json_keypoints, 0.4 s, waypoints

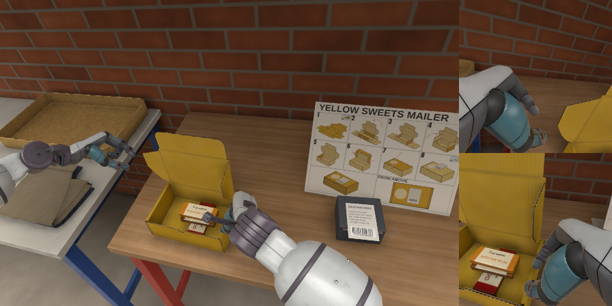R 686 50 99, 0 48 -88, 100 0 0, 12, tips 23 36 153, 23 81 155, 9 55 93. L 780 425 177, 17 -70 -70, -99 -14 -10, 15, tips 21 -33 153, 23 -83 155, 9 -54 93. Base. Camera 264 -197 835, 65 31 -69, 32 -94 -12
{"right": {"points": [685.7, -7.0, 204.0, 670.0, 50.3, 98.5, 701.9, 50.2, 98.6], "thumb": [22.6, 35.6, 152.9], "index": [23.1, 81.1, 154.6], "middle": [9.0, 54.8, 92.6]}, "left": {"points": [759.9, 508.0, 260.7, 763.0, 422.1, 175.2, 797.8, 427.0, 178.9], "thumb": [21.1, -33.0, 153.5], "index": [22.7, -83.0, 155.1], "middle": [8.8, -54.4, 92.9]}, "base": [0.0, 0.0, 0.000]}

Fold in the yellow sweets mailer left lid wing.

{"right": {"points": [686.1, -5.1, 190.9, 670.6, 51.1, 84.8, 703.5, 51.0, 85.0], "thumb": [12.4, 35.5, 153.0], "index": [22.4, 81.7, 154.8], "middle": [8.9, 54.0, 91.9]}, "left": {"points": [806.2, 500.7, 233.0, 814.2, 398.7, 167.7, 849.3, 405.2, 171.7], "thumb": [21.2, -32.5, 153.7], "index": [22.3, -83.3, 155.1], "middle": [8.8, -54.3, 93.0]}}
